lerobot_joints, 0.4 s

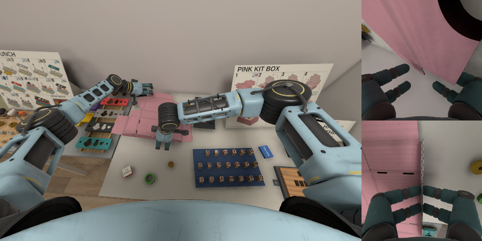R joints 83 11 -103 103 71 -67 -81, 375 82 40, 11 20 -97, -99 6 -10, 0, tips 19 -6 108, 19 7 108, -19 7 108, -19 -7 108. L joints 65 33 -77 48 118 -42 -108, 688 183 36, 46 -59 -66, 29 80 -52, 40, tips 19 28 113, 19 -28 113, -19 -28 112, -19 28 113. Torso joints 678. Base. Head 0 56. Camera 125 2 566, 56 0 -83, 0 -100 0
{"right_j1.pos": 82.5, "right_j2.pos": 10.9, "right_j3.pos": -103.0, "right_j4.pos": 103.3, "right_j5.pos": 71.1, "right_j6.pos": -66.7, "right_j7.pos": -80.5, "right_grip.pos": 0, "right_thumb_x.pos": 18.5, "right_thumb_y.pos": -6.4, "right_thumb_z.pos": 108.3, "right_index_x.pos": 18.6, "right_index_y.pos": 6.9, "right_index_z.pos": 107.9, "right_middle_x.pos": -18.6, "right_middle_y.pos": 7.0, "right_middle_z.pos": 107.9, "right_ring_x.pos": -18.6, "right_ring_y.pos": -6.7, "right_ring_z.pos": 108.0, "left_j1.pos": 64.7, "left_j2.pos": 32.5, "left_j3.pos": -76.5, "left_j4.pos": 47.7, "left_j5.pos": 117.6, "left_j6.pos": -42.1, "left_j7.pos": -108.2, "left_grip.pos": 36, "left_thumb_x.pos": 18.6, "left_thumb_y.pos": 28.3, "left_thumb_z.pos": 112.7, "left_index_x.pos": 18.6, "left_index_y.pos": -28.0, "left_index_z.pos": 112.6, "left_middle_x.pos": -18.6, "left_middle_y.pos": -28.0, "left_middle_z.pos": 112.3, "left_ring_x.pos": -18.6, "left_ring_y.pos": 28.1, "left_ring_z.pos": 112.6, "t1.pos": 678.3, "forward.pos": 0.0, "left.pos": 0.0, "turn_left.pos": 0.0, "pan.pos": -0.1, "tilt.pos": 55.9}

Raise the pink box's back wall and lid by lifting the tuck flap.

{"right_j1.pos": 83.0, "right_j2.pos": 6.6, "right_j3.pos": -104.1, "right_j4.pos": 100.0, "right_j5.pos": 71.5, "right_j6.pos": -70.1, "right_j7.pos": -79.8, "right_grip.pos": 0, "right_thumb_x.pos": 18.5, "right_thumb_y.pos": -3.4, "right_thumb_z.pos": 106.4, "right_index_x.pos": 18.6, "right_index_y.pos": 2.0, "right_index_z.pos": 104.5, "right_middle_x.pos": -18.6, "right_middle_y.pos": 2.6, "right_middle_z.pos": 104.5, "right_ring_x.pos": -18.6, "right_ring_y.pos": -2.2, "right_ring_z.pos": 104.5, "left_j1.pos": 64.9, "left_j2.pos": 29.9, "left_j3.pos": -77.8, "left_j4.pos": 49.0, "left_j5.pos": 114.7, "left_j6.pos": -39.3, "left_j7.pos": -103.6, "left_grip.pos": 36, "left_thumb_x.pos": 18.6, "left_thumb_y.pos": 28.5, "left_thumb_z.pos": 112.7, "left_index_x.pos": 18.6, "left_index_y.pos": -28.2, "left_index_z.pos": 112.7, "left_middle_x.pos": -18.6, "left_middle_y.pos": -27.7, "left_middle_z.pos": 111.9, "left_ring_x.pos": -18.6, "left_ring_y.pos": 28.3, "left_ring_z.pos": 112.7, "t1.pos": 678.3, "forward.pos": 0.0, "left.pos": 0.0, "turn_left.pos": 0.0, "pan.pos": -0.1, "tilt.pos": 55.8}
